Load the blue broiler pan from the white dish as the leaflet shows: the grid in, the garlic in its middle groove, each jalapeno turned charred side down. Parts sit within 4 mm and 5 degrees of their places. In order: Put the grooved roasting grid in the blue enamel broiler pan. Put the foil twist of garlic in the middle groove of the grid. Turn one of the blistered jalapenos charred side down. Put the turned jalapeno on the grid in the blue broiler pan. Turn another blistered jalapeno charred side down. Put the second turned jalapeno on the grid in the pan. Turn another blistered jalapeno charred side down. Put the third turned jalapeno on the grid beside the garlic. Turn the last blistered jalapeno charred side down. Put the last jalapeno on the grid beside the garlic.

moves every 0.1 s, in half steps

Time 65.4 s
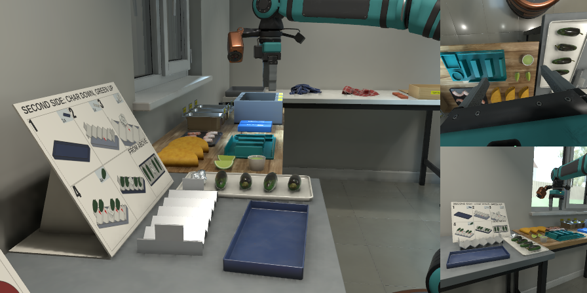C513 R536532568500600500504500400110

R503498499500500500460
R497500490500500500460
R489502477500502500460
R472508452500502500460
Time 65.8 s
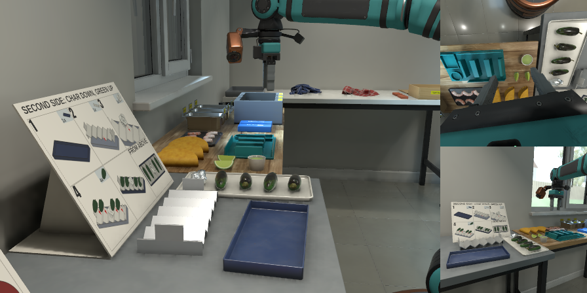C513 R535532567500600500503500400070

R456514425500504500462
R437520397500504500500
R422524373500506500500
R411528356499508502500
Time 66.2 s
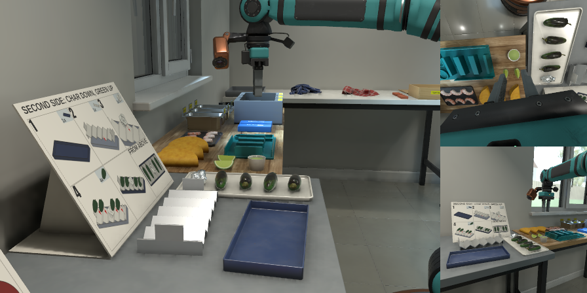C513 R524536551501600500501500400032

R408530346499508502500
R407532344499508502500
R406532341499508502500
R407536344499508502500
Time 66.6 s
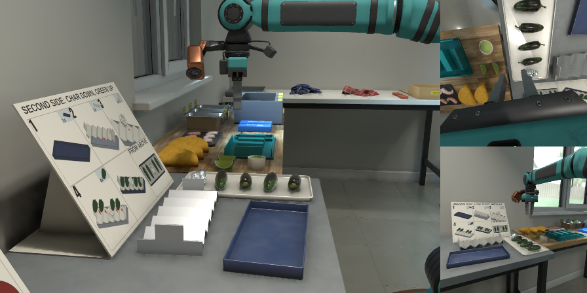C513 R509541527501600501496501400032

R407542348497508501500
R412552354497506501500
R414564359497506501500
R423568371499506502500
